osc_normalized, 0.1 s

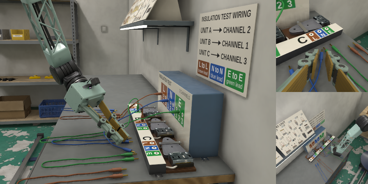R 668 523 51, 59 -53 -60, -67 -75 0, 21. Base. Camera 618 -261 404, 14 96 -24, 99 -14 1

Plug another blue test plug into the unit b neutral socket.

[0.020, -0.017, -0.041, 0.000, 0.000, 0.000, 0.76, 0.000, 0.000, 0.000]
